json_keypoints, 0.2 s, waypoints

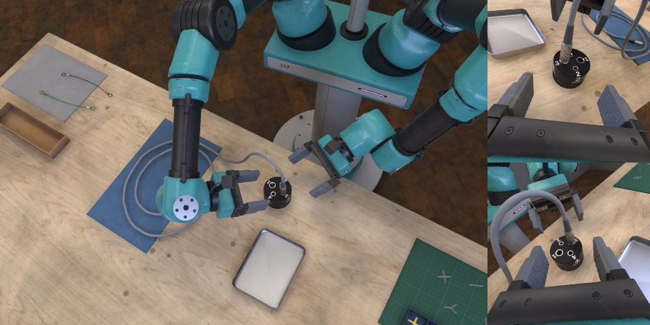R 647 -32 99, -60 74 -31, 78 63 0, 66. L 550 50 59, 71 -59 -38, -64 -77 0, 94. Camera 983 163 979, -39 -26 -88, -42 91 -8
{"right": {"points": [718.7, -121.2, 136.1, 613.6, -59.0, 99.4, 680.7, -5.2, 99.1]}, "left": {"points": [464.5, 120.7, 105.1, 513.7, 6.1, 59.2, 586.4, 93.9, 59.5]}}

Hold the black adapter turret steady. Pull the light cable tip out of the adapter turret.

{"right": {"points": [718.7, -121.2, 136.5, 613.6, -59.2, 99.6, 680.7, -5.3, 99.3]}, "left": {"points": [464.3, 120.7, 105.3, 513.4, 6.1, 59.5, 586.2, 93.8, 59.9]}}
